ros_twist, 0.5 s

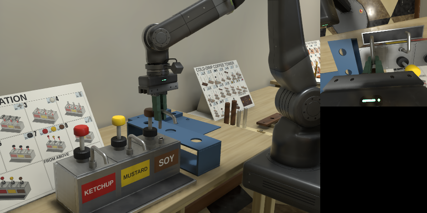R 345 307 203, -9 1 -100, 8 100 0, 9. Base. Camera -300 997 503, 66 -70 -28, -73 -69 1

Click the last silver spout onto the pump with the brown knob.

twist: {linear: {x: -0.001, y: -0.003, z: -0.048}, angular: {x: 0.00, y: 0.00, z: 0.00}}
gripper: {position: 0.000}
cmd_vel: {linear: {x: 0.000, y: 0.000}, angular: {z: 0.000}}
